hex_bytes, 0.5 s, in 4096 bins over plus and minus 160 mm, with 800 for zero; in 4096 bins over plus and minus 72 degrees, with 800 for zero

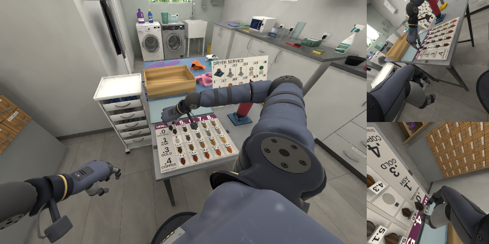R -75 489 457, -10 91 40, -97 -1 -24, 9, tips 15 29 124, 16 63 125, 7 44 65, -10 41 57, -21 40 52. L -243 441 137, 2 100 5, -48 5 -87, 18, tips 15 -23 124, 15 -70 125, 6 -44 75, -10 -40 66, -22 -39 59. Base. Head -43 46. Camera 552, 0 72 69, 100 0 0

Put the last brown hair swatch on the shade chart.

B056FD7B37F97F87EFFFF8008008008008008008008177F47F48097FB7FC80D7F6800800800800800800CFB800800800800800800800800800800800800800800800800800800800800
